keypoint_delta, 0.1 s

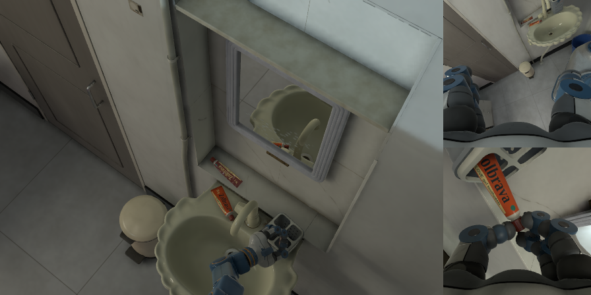R 149 1664 511, 81 26 53, -35 -51 79, 2, tips 0 -13 108, 16 14 112, -15 9 109. L -674 1333 205, 52 53 67, 56 38 -73, 115, tips 0 72 116, 15 -71 117, -15 -71 117. Camera 1851, -2 90 44, 100 2 0

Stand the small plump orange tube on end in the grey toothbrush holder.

R498528499499498503502503496t500502498i499495497m500500500
